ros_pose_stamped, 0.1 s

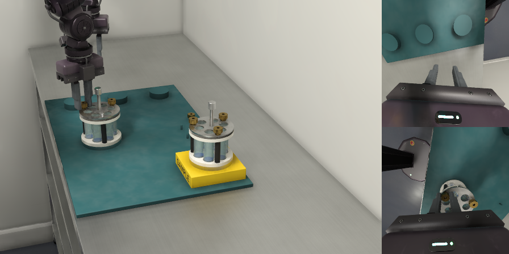R 368 16 116, 0 -1 -100, 94 34 -1, 20. L 450 332 131, 0 0 -100, -96 29 0, 35. Base. Camera 173 -1420 748, 29 85 -44, 95 -32 0
right_pose: {position: {x: 0.3681, y: 0.0160, z: 0.1156}, orientation: {x: 0.573, y: 0.820, z: -0.004, w: 0.000}}
right_gripper: {position: 0.0196}
left_pose: {position: {x: 0.4496, y: 0.3322, z: 0.1313}, orientation: {x: 0.595, y: -0.804, z: 0.000, w: 0.002}}
left_gripper: {position: 0.0353}
base: {forward: 0.0000, left: 0.0000, turn_left: 0.000}

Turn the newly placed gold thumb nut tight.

right_pose: {position: {x: 0.3688, y: 0.0163, z: 0.1159}, orientation: {x: 0.739, y: 0.673, z: -0.004, w: -0.001}}
right_gripper: {position: 0.0000}
left_pose: {position: {x: 0.4491, y: 0.3321, z: 0.1316}, orientation: {x: 0.595, y: -0.804, z: 0.000, w: 0.002}}
